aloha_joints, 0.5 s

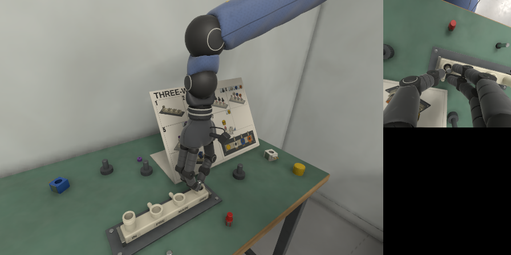R joints 100 38 -118 110 -63 7 71, 680 -170 69, -10 10 -99, 1 99 10, 9, tips 0 -16 176, 15 20 178, -15 11 176. Torso joints 783. Base. Camera 412 152 439, 60 -66 -45, -73 -68 2
[1.753, 0.662, -2.063, 1.923, -1.104, 0.129, 1.233, 0.06, 0.000, -0.016, 0.176, 0.015, 0.020, 0.178, -0.015, 0.011, 0.176, 0.783, 0.000, 0.000, 0.000]

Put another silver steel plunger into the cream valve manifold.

[1.781, 0.600, -2.016, 1.989, -1.135, 0.123, 1.363, 0.16, 0.000, -0.025, 0.177, 0.015, 0.023, 0.178, -0.015, 0.022, 0.178, 0.785, 0.000, 0.000, 0.000]
